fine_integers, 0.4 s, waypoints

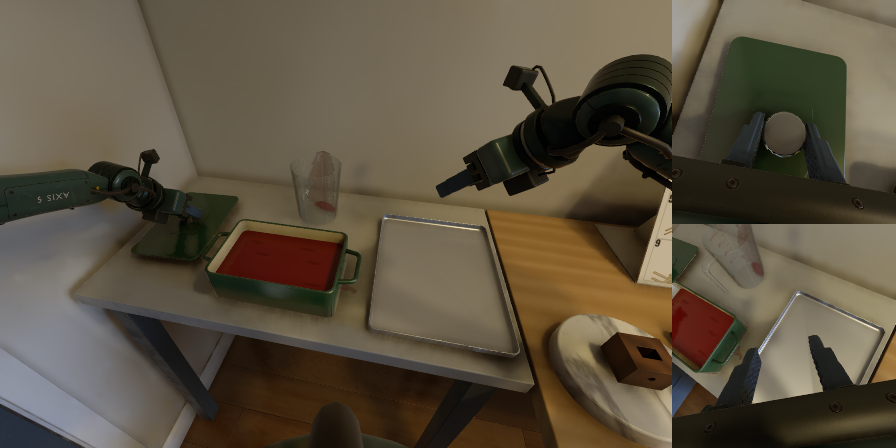R 510 -191 1018, 56 32 -77, 50 -86 0, 53. L 681 357 826, 60 -12 -79, -20 -98 0, 42. Base. Head 0 40. Camera 117 2 1266, 76 0 -64, 0 -100 0
50990,-19091,101794,-26992,-7326,-9835,5257,68128,35715,82600,28984,-2905,9912,4158,0,0,0,-7,6974

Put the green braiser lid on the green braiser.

50754,-19179,101961,-26963,-7336,-9864,5257,66867,33120,91338,29438,-770,10416,3166,-20,1,-1,-3,6966
